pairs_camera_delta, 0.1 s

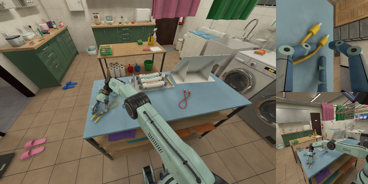R -306 151 676, -43 90 -4, -89 -43 -13, 33, tips 0 -23 144, 22 13 147, -21 14 145. Base. Head -12 46. Camera 609, 0 -70 -72

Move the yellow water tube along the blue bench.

position x=+1 y=+3 z=+3 rotation rx=+0.0 ry=+0.2 rz=-0.2 grip=-1 thumb thumb_x=+0 thumb_y=+0 thumb_z=+1 index index_x=-7 index_y=-4 index_z=-3 middle middle_x=+3 middle_y=-4 middle_z=-1 | base forward=+0 left=+0 turn_left=+0.0
